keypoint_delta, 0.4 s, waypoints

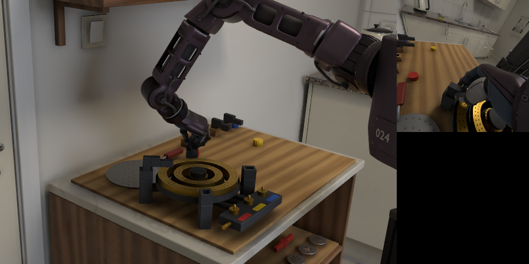R 11 490 1267, -3 92 39, 99 -3 14, 10, tips 12 28 105, 20 51 105, 5 51 105, -8 36 47, -18 35 43. Base. Camera 613, 2 34 94, 100 -5 0

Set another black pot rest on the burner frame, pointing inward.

R500499500487501498514500502t500493500i500507500m500507500r500497502l500500501 B500500500
